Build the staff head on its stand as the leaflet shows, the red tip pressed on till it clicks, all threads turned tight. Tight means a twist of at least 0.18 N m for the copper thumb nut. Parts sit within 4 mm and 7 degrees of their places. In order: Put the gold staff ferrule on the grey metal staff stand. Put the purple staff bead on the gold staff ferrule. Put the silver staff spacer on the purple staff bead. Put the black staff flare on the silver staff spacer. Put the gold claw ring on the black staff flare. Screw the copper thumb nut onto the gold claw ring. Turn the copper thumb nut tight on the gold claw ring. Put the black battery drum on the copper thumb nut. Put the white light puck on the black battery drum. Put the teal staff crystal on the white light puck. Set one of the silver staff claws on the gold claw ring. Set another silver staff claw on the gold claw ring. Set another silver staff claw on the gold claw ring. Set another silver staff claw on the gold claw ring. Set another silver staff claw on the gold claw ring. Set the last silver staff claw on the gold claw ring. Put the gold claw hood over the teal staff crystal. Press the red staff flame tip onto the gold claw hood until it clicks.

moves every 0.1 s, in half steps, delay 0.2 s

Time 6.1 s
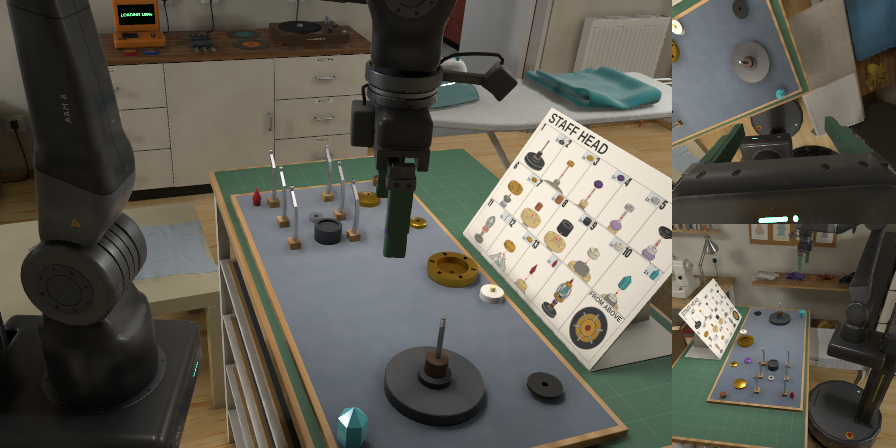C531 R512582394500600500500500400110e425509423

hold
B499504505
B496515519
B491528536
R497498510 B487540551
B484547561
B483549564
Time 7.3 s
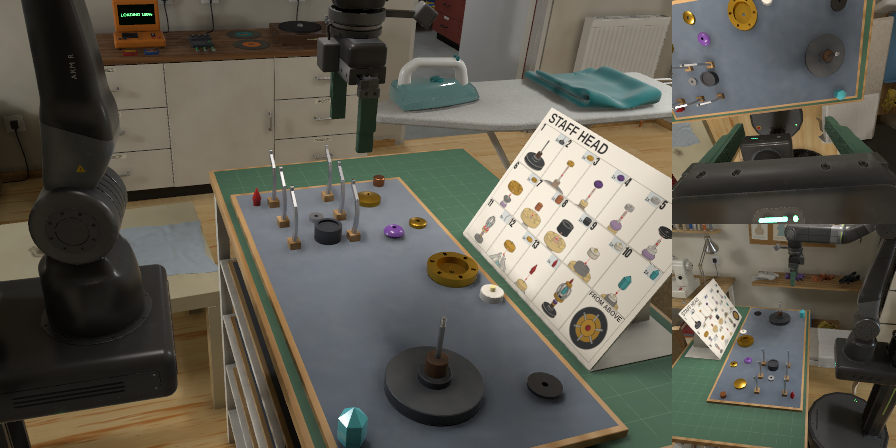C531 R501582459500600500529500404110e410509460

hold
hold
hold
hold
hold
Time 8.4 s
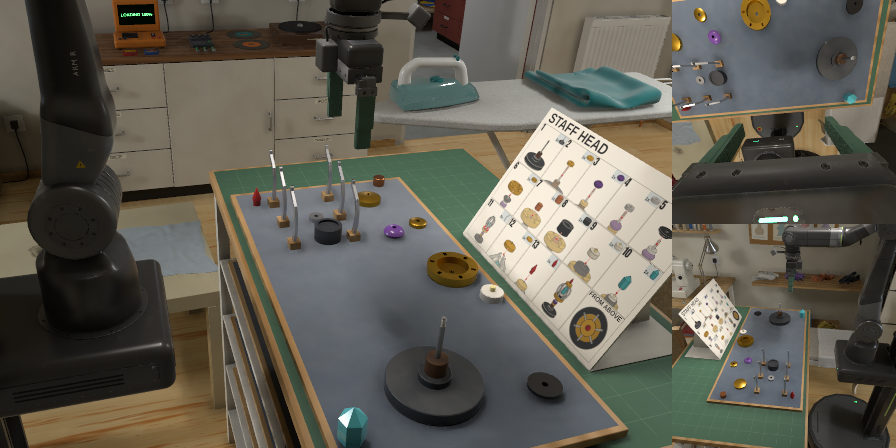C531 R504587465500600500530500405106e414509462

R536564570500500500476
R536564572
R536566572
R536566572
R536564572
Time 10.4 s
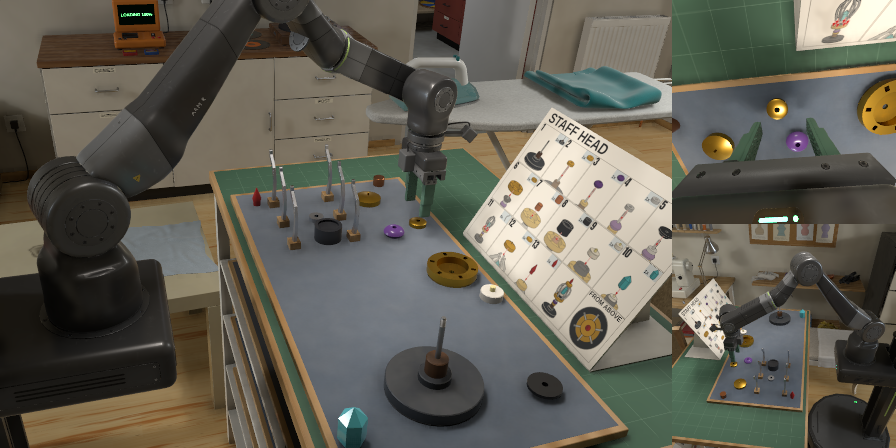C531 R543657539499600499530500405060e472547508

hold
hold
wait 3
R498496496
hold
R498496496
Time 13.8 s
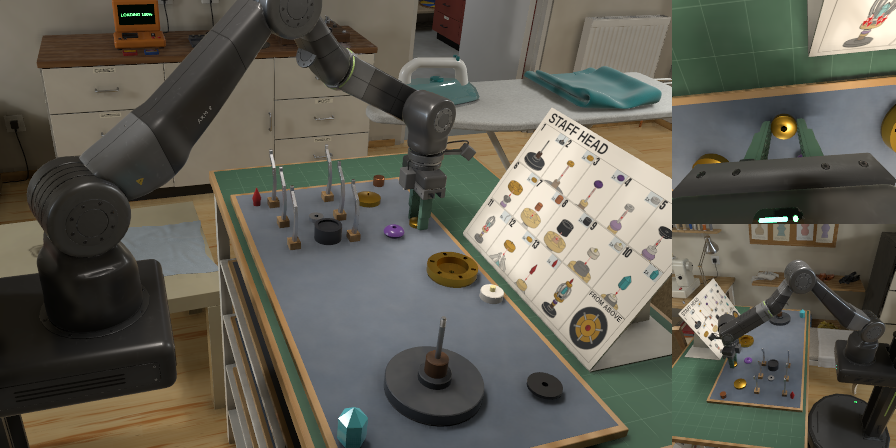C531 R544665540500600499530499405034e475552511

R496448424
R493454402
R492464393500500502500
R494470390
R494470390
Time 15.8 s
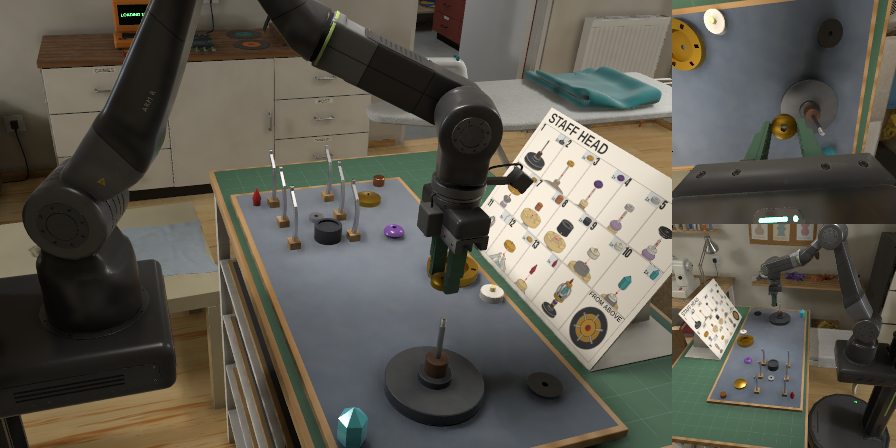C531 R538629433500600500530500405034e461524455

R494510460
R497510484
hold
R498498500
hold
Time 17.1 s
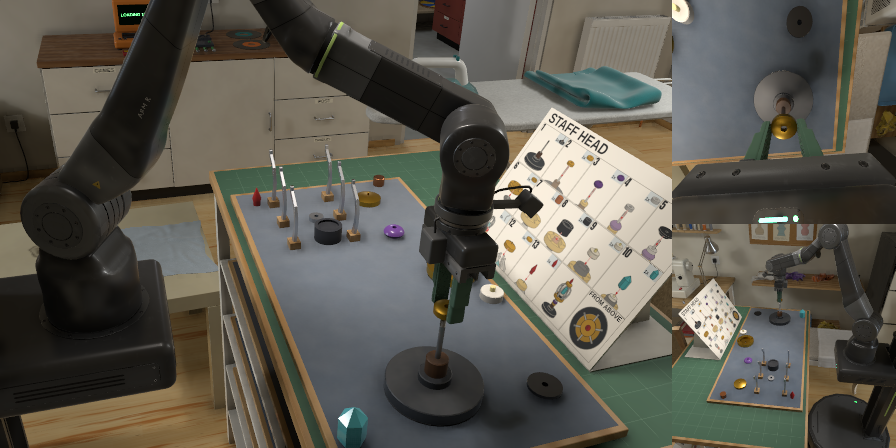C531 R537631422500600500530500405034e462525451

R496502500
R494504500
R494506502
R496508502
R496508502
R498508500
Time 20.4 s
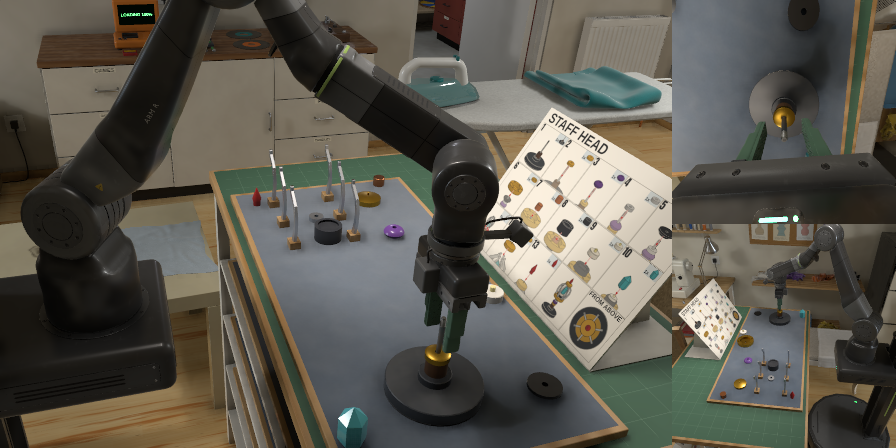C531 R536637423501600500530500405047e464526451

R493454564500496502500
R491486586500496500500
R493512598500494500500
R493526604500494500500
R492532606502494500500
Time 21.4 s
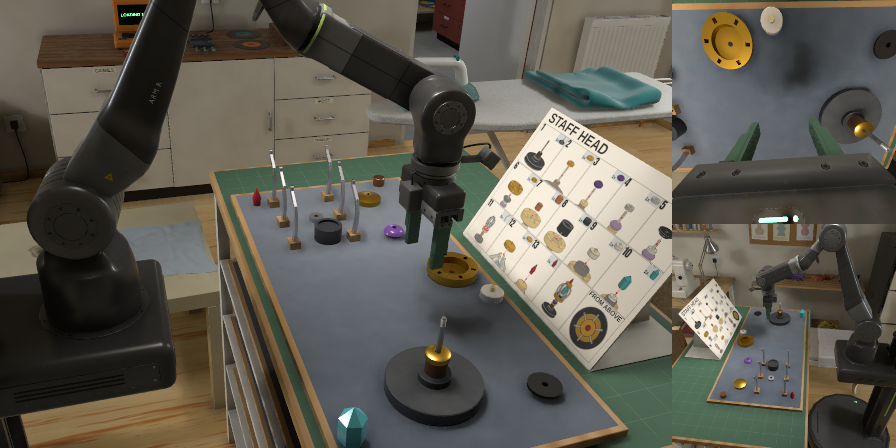C531 R534636466500600499538499408066e458523468

R493532604500494500500
R493532604500494500500
R491532604502494500500
R493532604502494500500
R493534602502494500500
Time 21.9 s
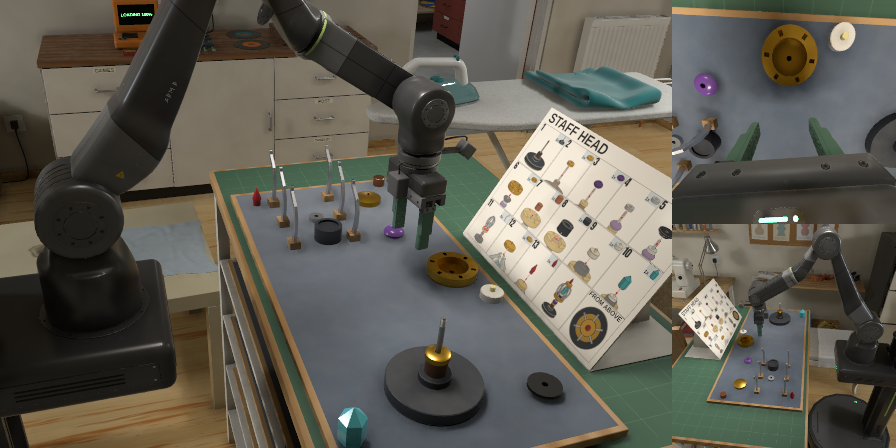C531 R533645494500600499543499410066e461527481

R493532602502494498500
R493532598500494498500
R493532590500496500500
R495530564502496500500
R496522540
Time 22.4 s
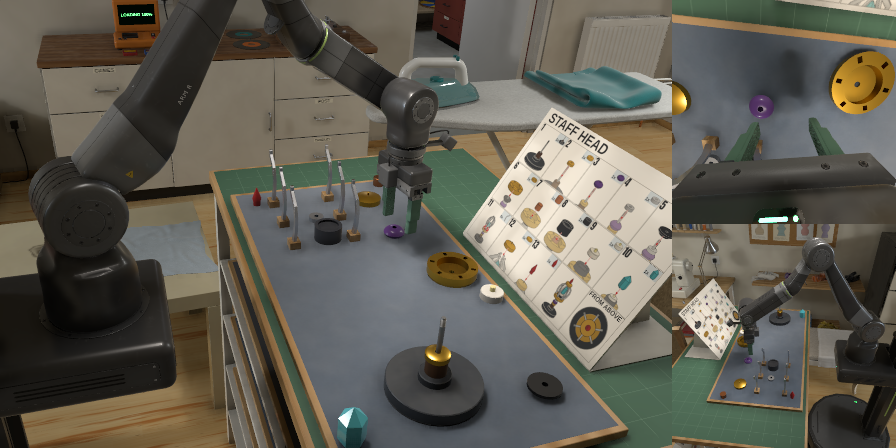C531 R531655523500600499548499412066e465536499

R497510516
R498504504
hold
hold
hold
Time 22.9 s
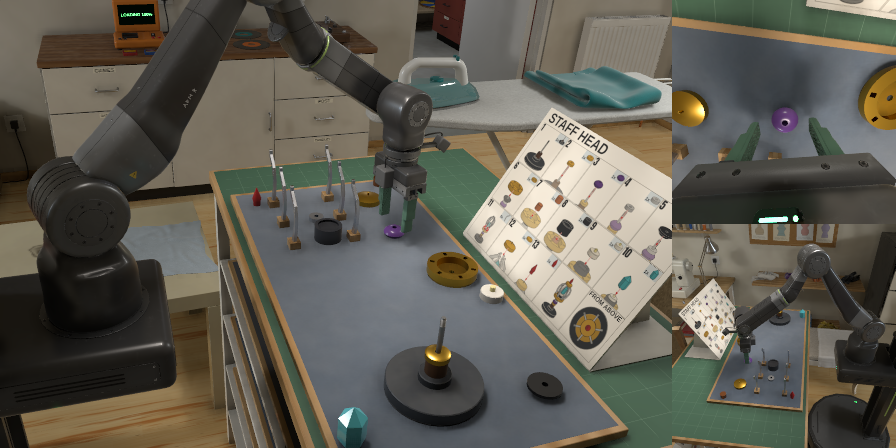C531 R531658529500600500549500413066e466538503

hold
R498498496
R500498496
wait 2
R498498498
hold
R498506498
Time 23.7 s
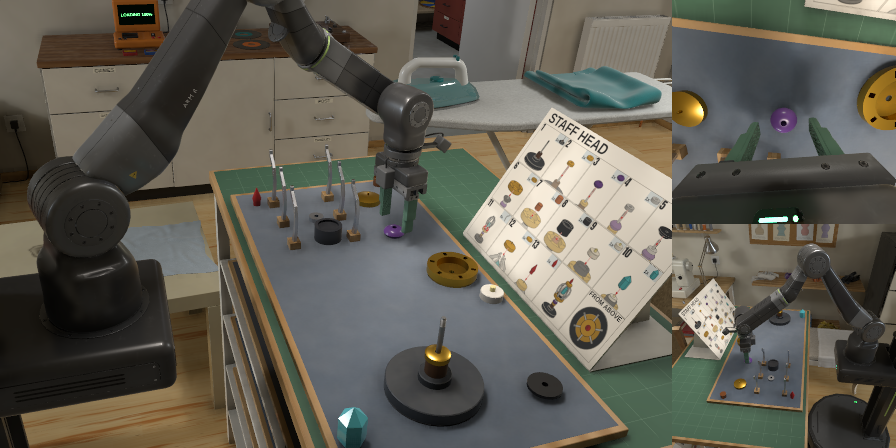C531 R531658528500600500549500413066e466538502

R498520498
R498530498
R498530500
R498520500
hold
R498500498
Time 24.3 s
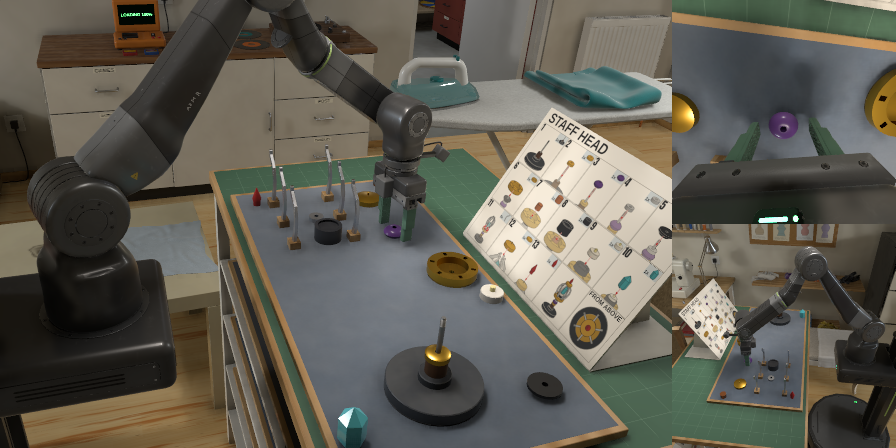C531 R531664528500600500549500413066e468541504

R498498498500500500460
R500498498500500500460
R500498498500500500460
hold
R498498500500500500460
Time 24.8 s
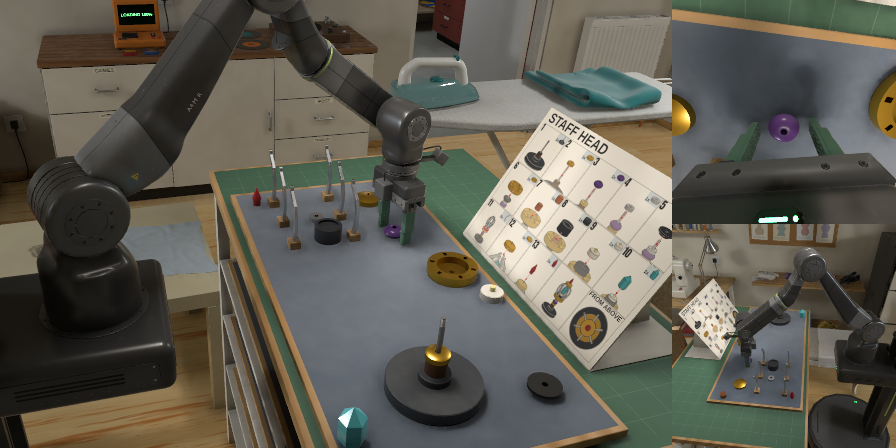C531 R531665528500600500549500413066e469541504

R498498500500500500460
hold
hold
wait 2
R499480490
R501462476
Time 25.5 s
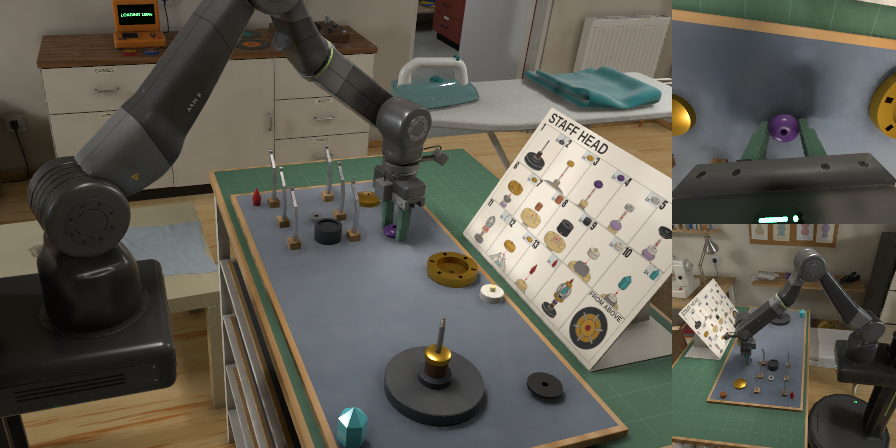C531 R531665528500600500549500413040e469541504

R503450446
R502452416
R503456398
R506460392
R506462390
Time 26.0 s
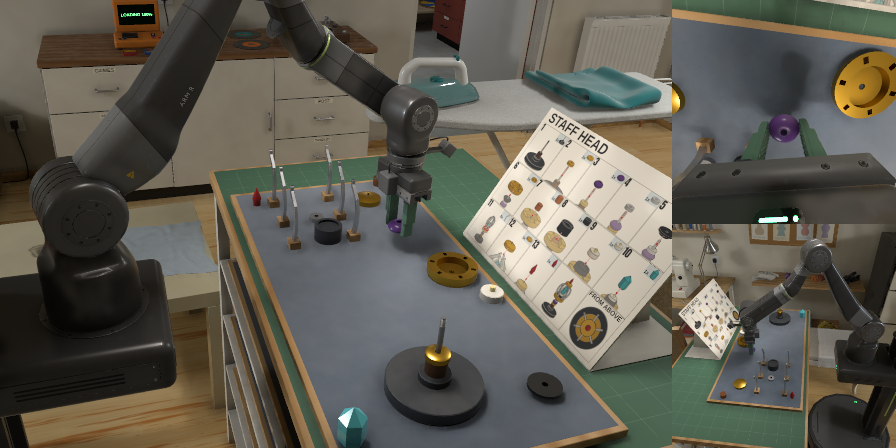C531 R532654512500600500549500413040e465533493

R504464390
R504464392
R506464392
R506462390
R504464390
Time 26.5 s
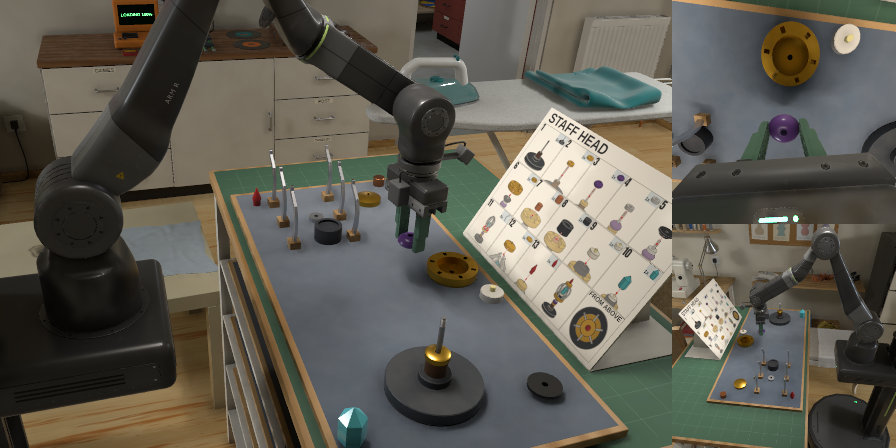C531 R533644483500600501549500413040e462526478

R506464392
R506464392
R506462392
R504464392
R504464392
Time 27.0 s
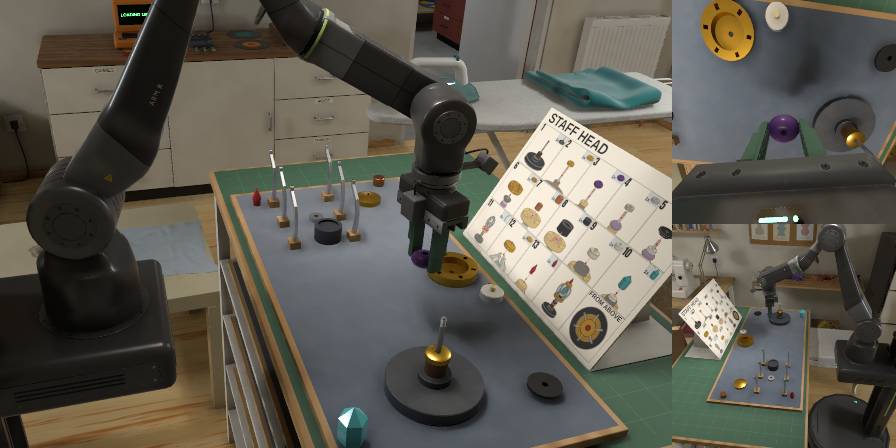C531 R535635454500600501549500413040e459523464

R506466394
R503474398
R503488408
R501506438
R500520468
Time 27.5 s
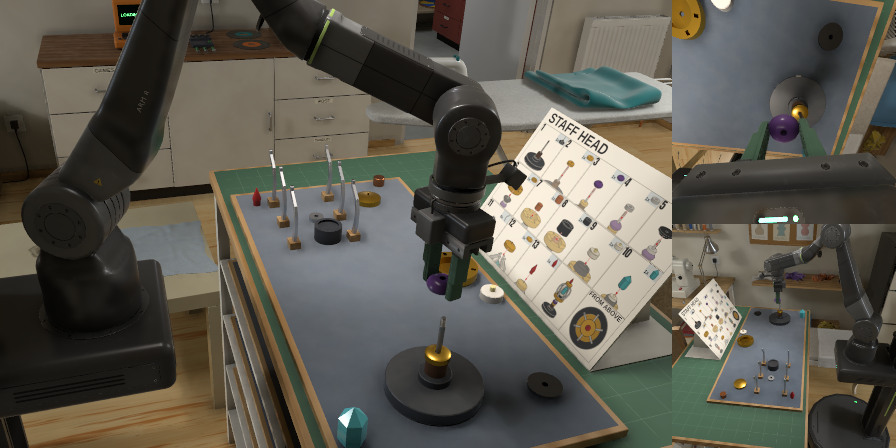C531 R536628429500600501549500413040e459523455

R499516490
hold
hold
hold
hold
hold
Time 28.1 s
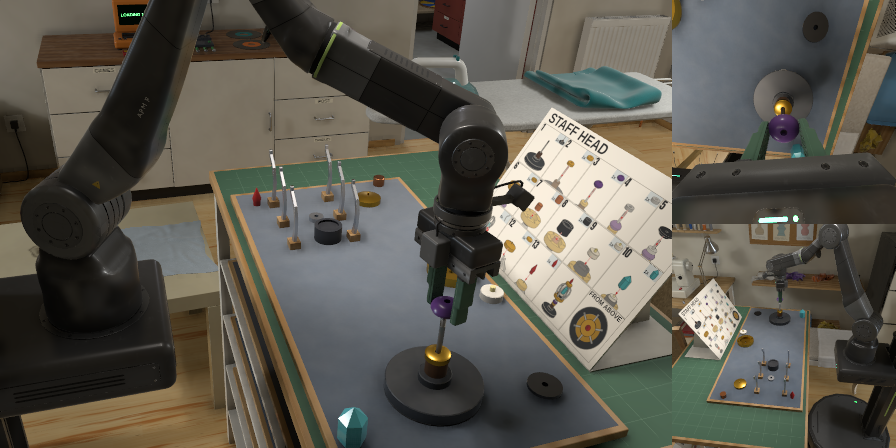C531 R536631422500600500549500413040e462525451

R496498504
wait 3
R498500500
R498504502
R498506502
R496506502
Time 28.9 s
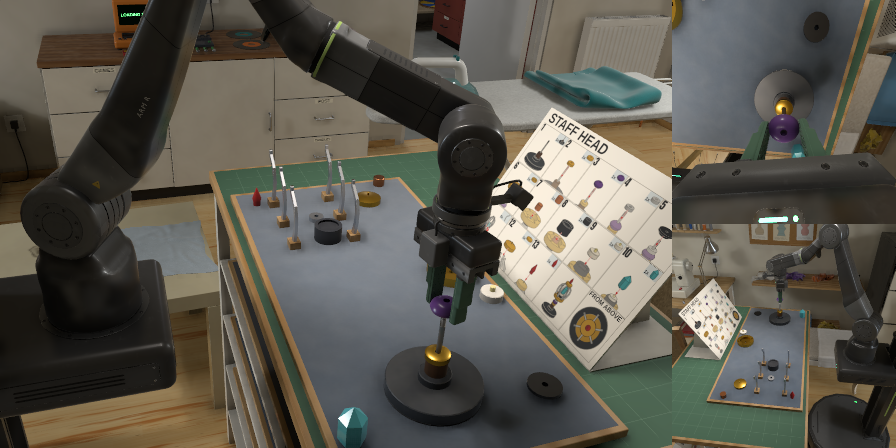C531 R536631422500600500549500413040e462525451

R496506500
R498508500
R498508502
R498508502
hold
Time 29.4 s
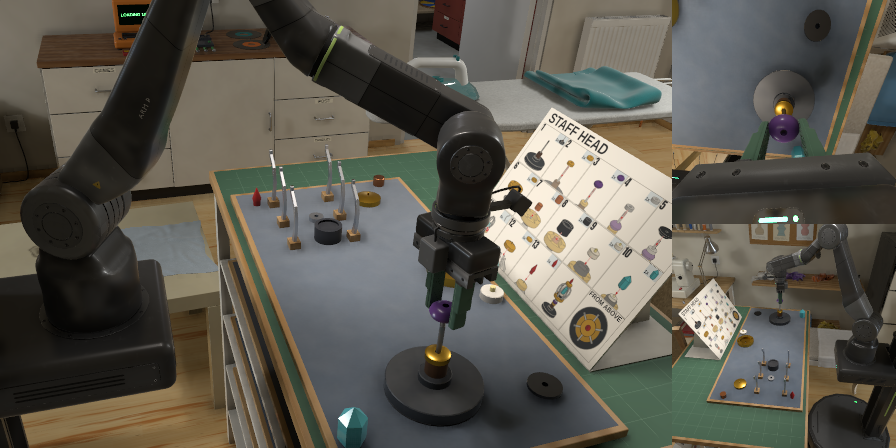C531 R536633422500600500549500413040e463526451

hold
R496498500
hold
hold
R498512502
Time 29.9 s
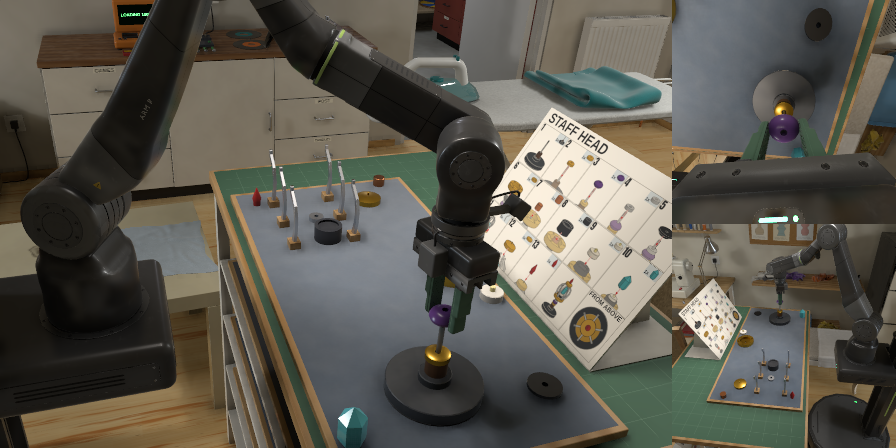C531 R536635422500600500549500413040e463526451

R498530502
R498544502
R498548502
R498542502
R498530500500500498514
R496516500
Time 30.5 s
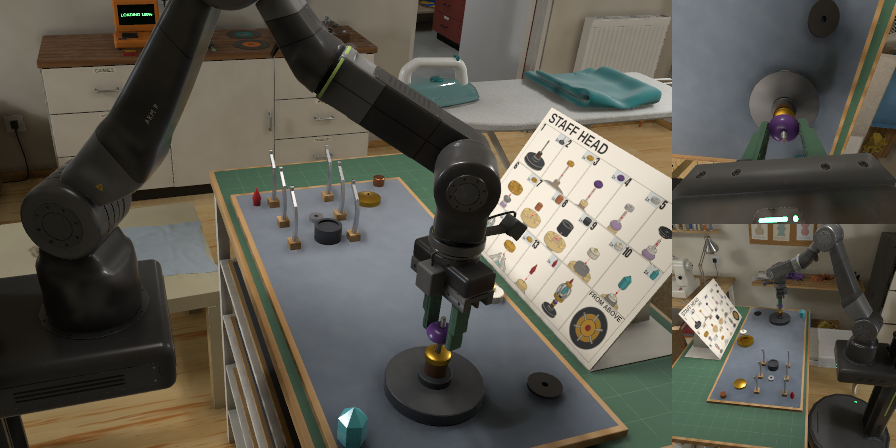C531 R536644422500600500549500413040e469530450

hold
R498498502
hold
hold
hold
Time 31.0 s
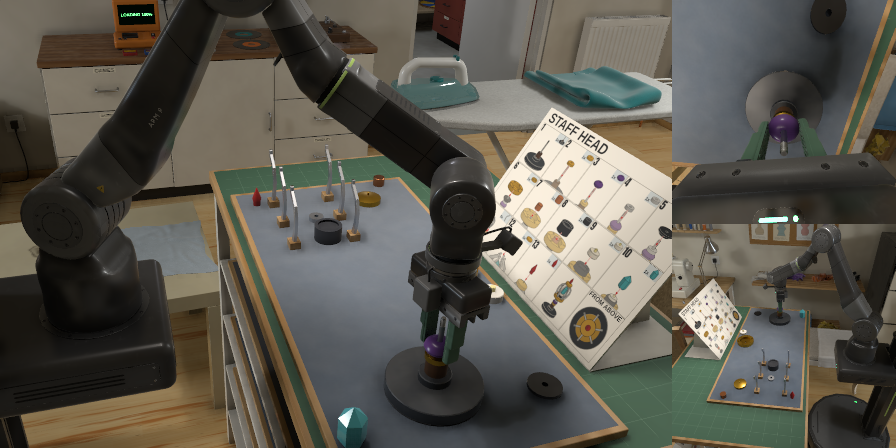C531 R536647422500600500549500413044e469530450

hold
R498476500
R498452502
R496424506
R491412514
R484418533500502502500
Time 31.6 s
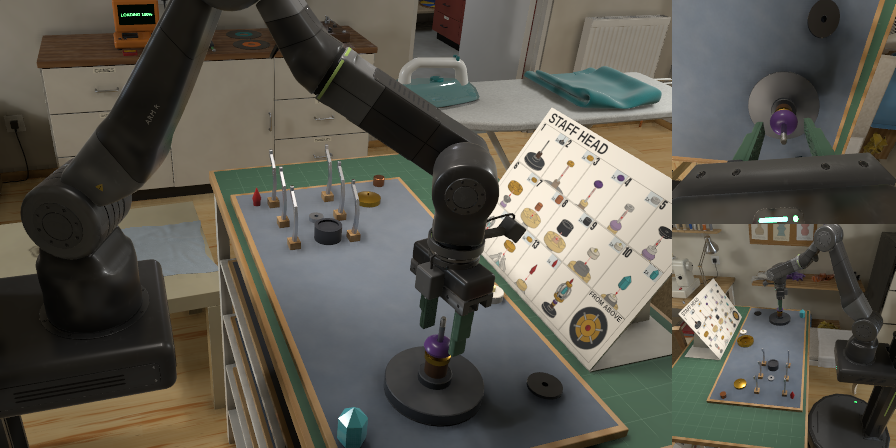C531 R536641422500600500549500413054e467528450

R477442557500502502494
R468476580500504500500
R461504596500504500500
R457520602500506500500
R456524604500506500500
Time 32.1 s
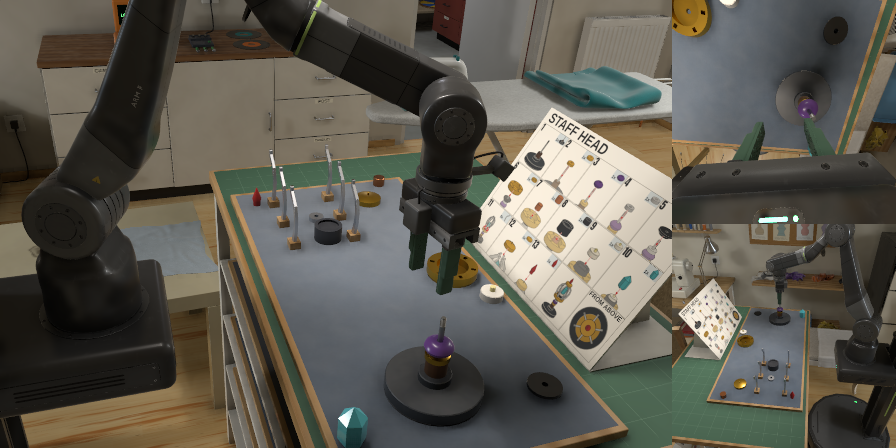C531 R531627436500600500547500412048e455521456

R457526602
R459526602502504500500
R459526602502506500500
R459526602502506500500
R459526602500504500500
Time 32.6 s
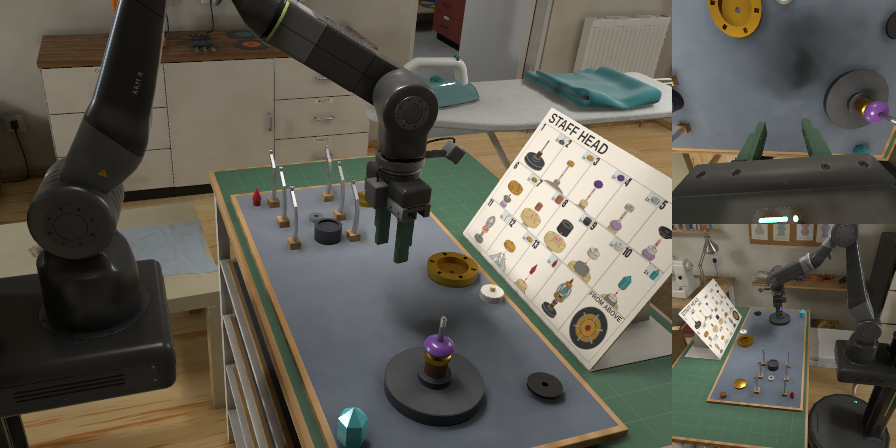C531 R519634467500600500542500409048e447518469

R459526602500504500500
R459528602502506500500
R459528600502506500500
R459526600502506500500
R459526602502504500500
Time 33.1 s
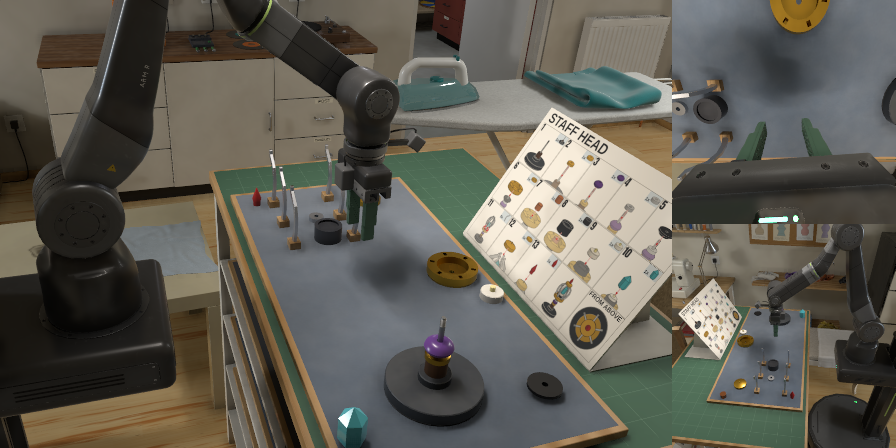C531 R510641491500600499538499408048e445518477

R459526602502504500500
R459528602502506500500
R459526600502506500500
R461528600502504500500
R463530596502504500500
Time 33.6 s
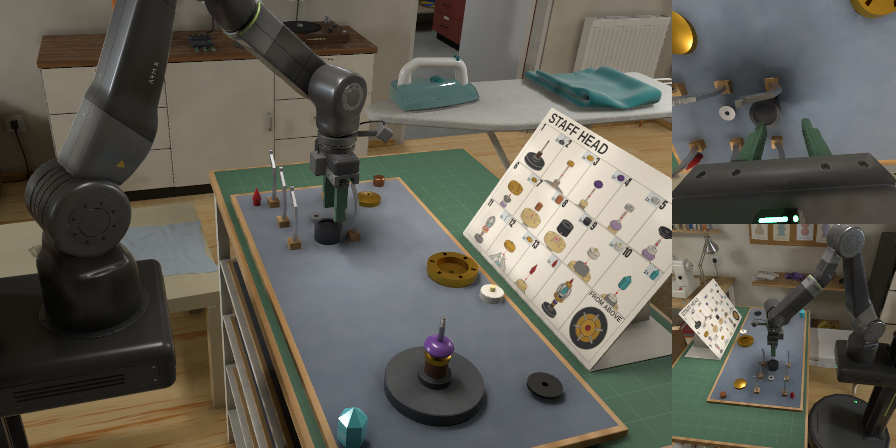C531 R498649522500600500533499406048e443521494

R465532586500504500500
R475532561500504500500
R486530535502502500500
R495518512
R498504502
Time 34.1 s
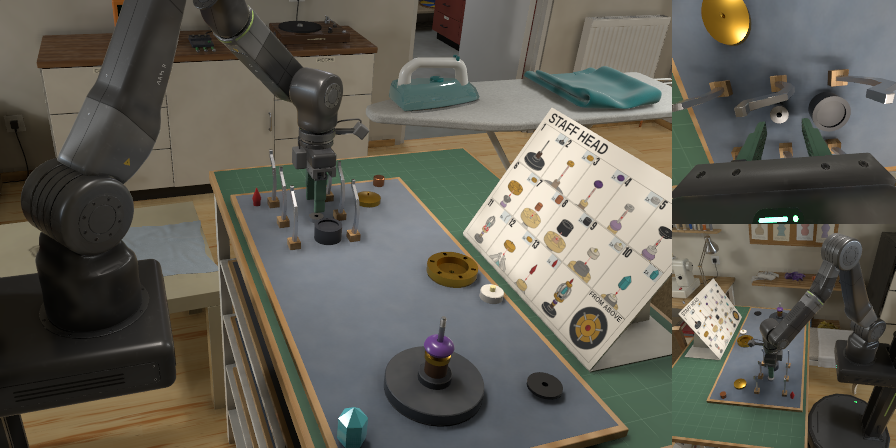C531 R491657541500600499530499405048e443526506

hold
hold
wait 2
R500498496
R500500494
R500500494
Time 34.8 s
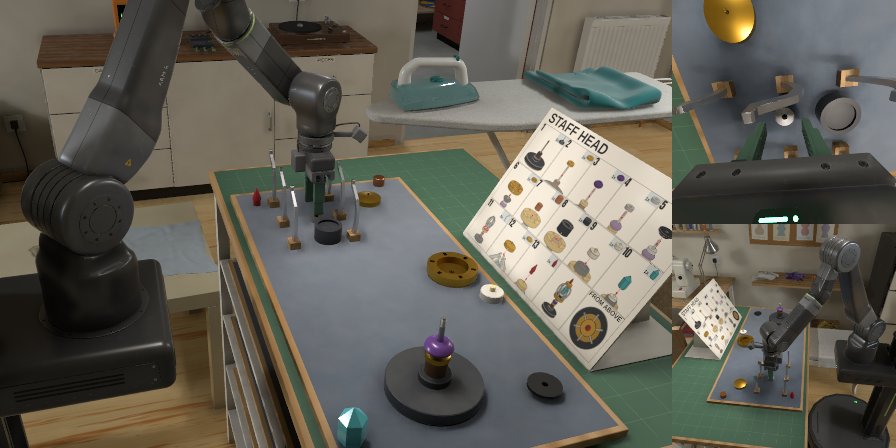C531 R491659542500600500530500405048e443528508

hold
hold
R498512498
R498526500
R500530500
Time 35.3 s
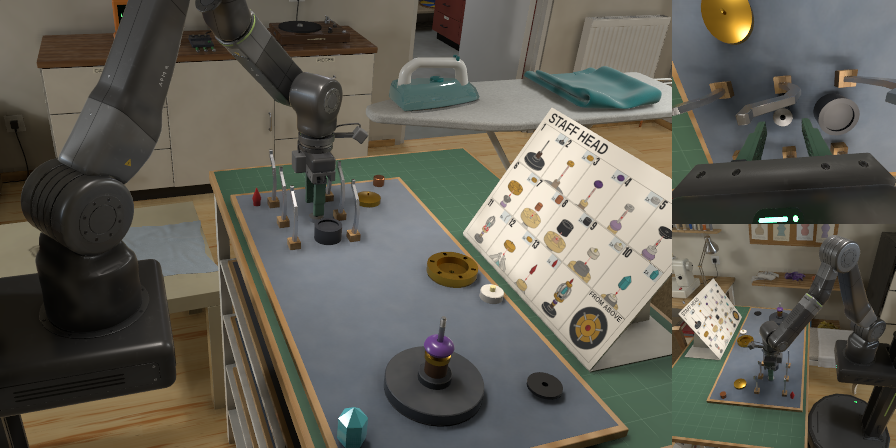C531 R491660541500600500530500405048e444528508

R500524498
R498514498
R498504498
hold
R500498498500500500460
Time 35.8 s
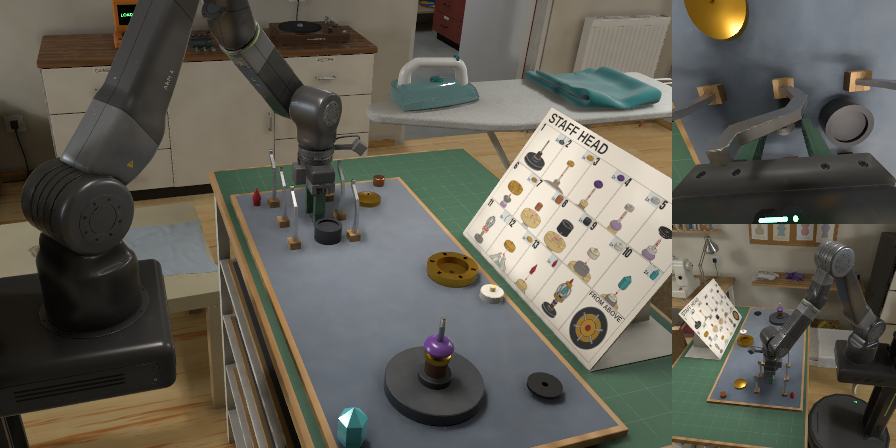C531 R491665541500600500530500405048e446531511

R498498498500500500460
R498498498500500500460
hold
R500498498500500500460
hold
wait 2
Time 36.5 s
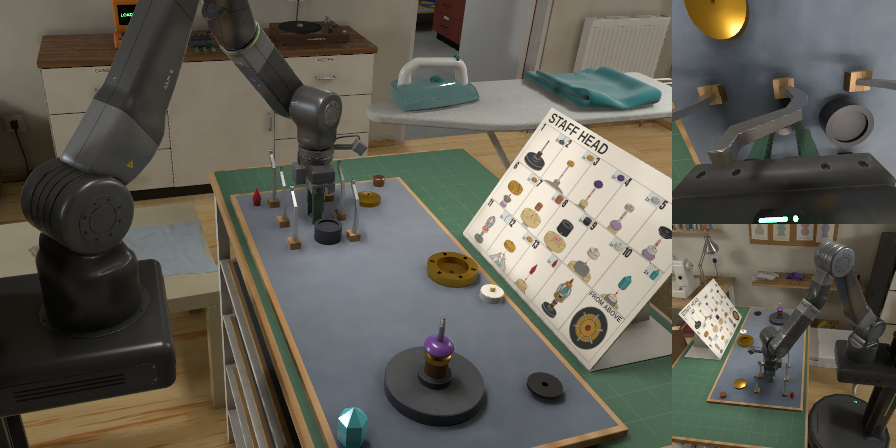C531 R491665541500600500530500405028e446531511

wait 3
R498478496
R500454492
R507430474
R514420455
R526432427
R533452408
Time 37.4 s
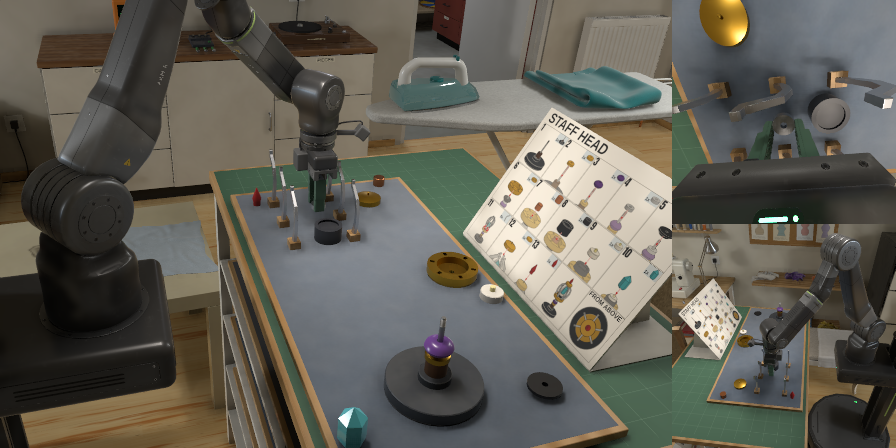C531 R493652537500600500530500405028e442524502

R537468398
R538474396
R540478394
R540480394
R540480394
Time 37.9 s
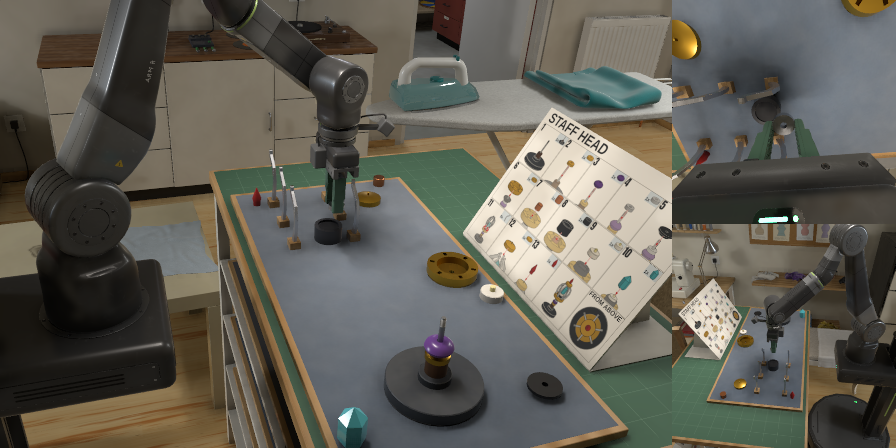C531 R501644513500600500530500405028e442519489

R540480394
R540480394
R540480394
R540480394
R540480394
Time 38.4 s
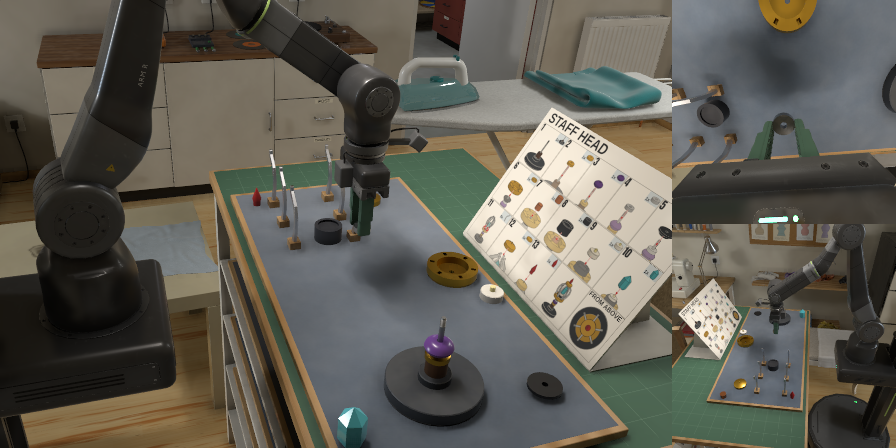C531 R513638482500600500530500405028e445517474

R540480394
R540480396
R540480396
R538480396
R538480396
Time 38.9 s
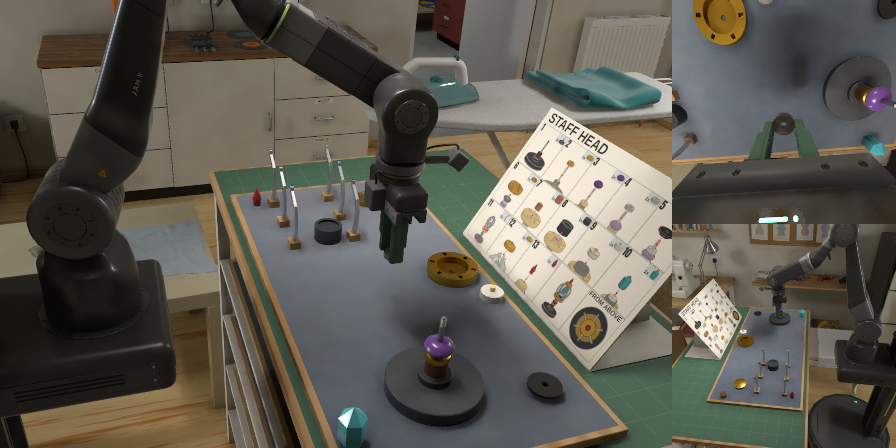C531 R522633457500600500530500405028e449518466

R538480396
R537484400
R533492408
R524506433
R514516461
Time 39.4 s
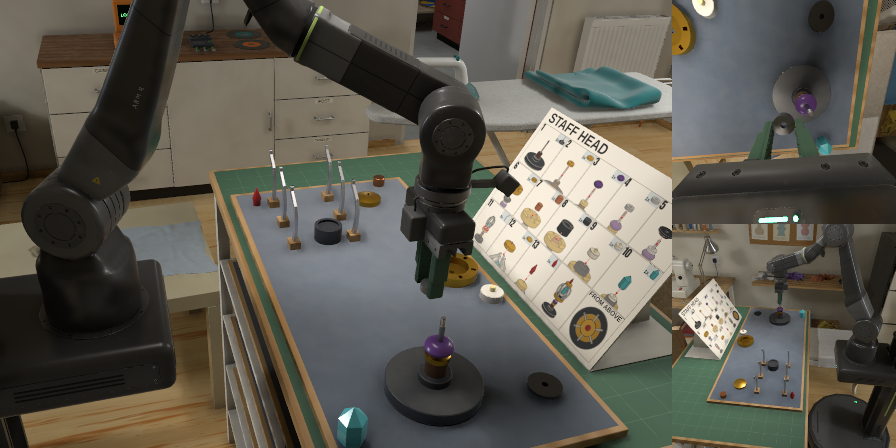C531 R533629429500600500530500405028e456522455

R505512484
hold
hold
hold
hold
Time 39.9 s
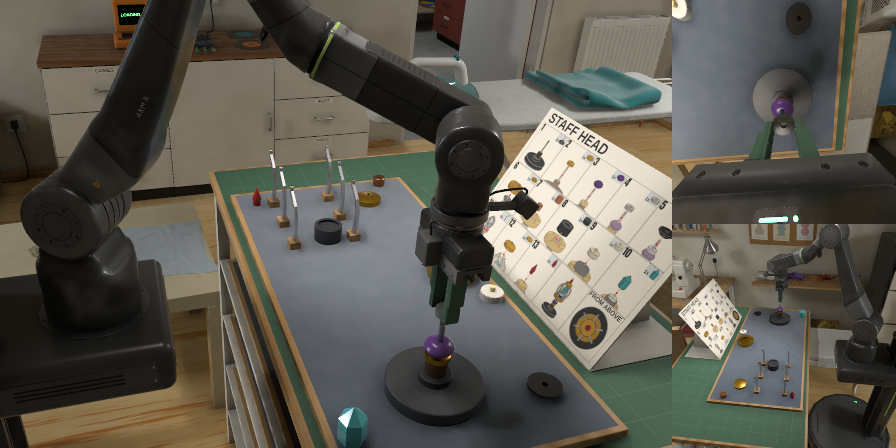C531 R535631421500600500530500405028e461525451

hold
R498498504
R496498504
R496498504
hold
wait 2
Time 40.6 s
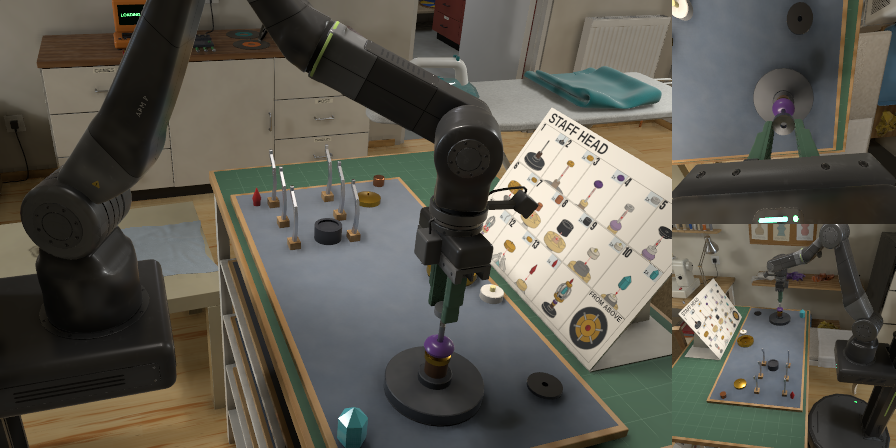C531 R535631422500600500530500405028e461525451

R496500500
R496504500
R496506500
R496506502
R496506502
R498508502
R498508500
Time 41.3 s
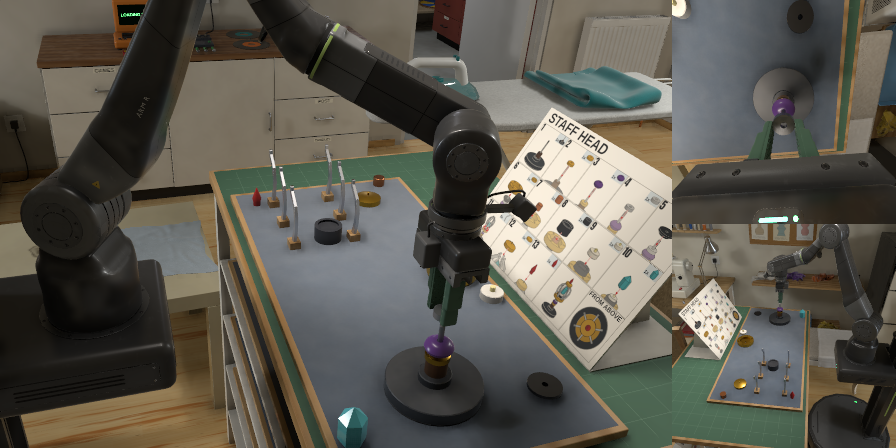C531 R535632422500600500530500405028e461525451

R498508500
R498504500
R498502502
hold
hold
